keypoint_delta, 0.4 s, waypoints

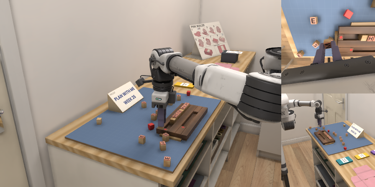R 65 410 787, -1 100 0, 28 0 96, 19. Base. Camera 498, -1 36 93, 100 2 0

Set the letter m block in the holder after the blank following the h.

R520500540494500527506500473 B500500500
